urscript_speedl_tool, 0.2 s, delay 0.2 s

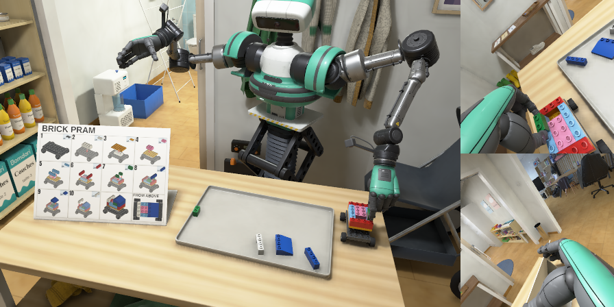R -300 296 1171, 6 34 -94, -100 3 -5, 96, tips 15 -12 123, 21 106 124, 4 106 125, -13 107 122, -28 104 102. L 420 636 815, -1 100 -2, 25 2 97, 13, tips 14 -28 124, 15 -68 125, 7 -45 63, -10 -43 55, -22 -42 50. Camera 732, 1 48 88, 100 -2 0

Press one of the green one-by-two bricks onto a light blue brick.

speedl(in_tool([0.000, 0.000, 0.000, 0.00, 0.00, 0.00]), a=5) # right
rq_move(0) # right
set_thumb([0.000, 0.000, 0.000]) # right
set_index([0.000, 0.000, 0.000]) # right
set_middle([0.000, 0.000, 0.000]) # right
set_ring([0.000, 0.000, 0.000]) # right
set_little([0.000, 0.000, 0.000]) # right
speedl(in_tool([0.000, 0.002, -0.007, 0.00, 0.00, 0.00]), a=5) # left
rq_move(214) # left
set_thumb([0.000, 0.041, 0.005]) # left
set_index([-0.005, -0.040, 0.005]) # left
set_middle([0.000, 0.000, 0.000]) # left
set_ring([0.000, 0.000, 0.000]) # left
set_little([0.000, 0.000, 0.000]) # left
